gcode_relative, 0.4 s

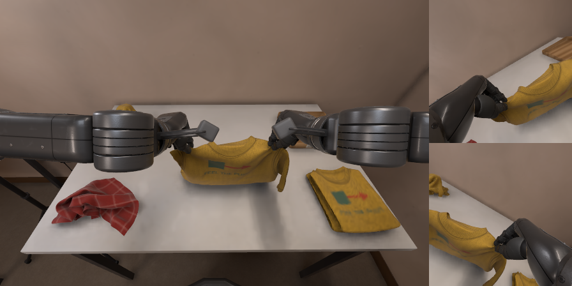R 419 -150 1021, 20 17 -96, 98 1 20, 0, tips 14 43 125, 22 54 127, 1 51 125, -13 47 121, -28 49 110. L 415 67 1019, 20 -17 -97, -98 -1 -20, 0, tips 16 -39 125, 22 -53 126, 4 -50 125, -12 -47 122, -28 -49 109. Base. Head 0 42. Camera 110 -1 1347, 69 0 -72, 0 -100 0

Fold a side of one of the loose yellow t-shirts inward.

T1 G91 G1 X-8.4 Y0.4 Z-11.1 A-0.1 B0.5 C-0.2 S0.0
T2 G91 G1 X-33.1 Y0.2 Z-51.4 A-0.3 B3.0 C-0.1 S0.0
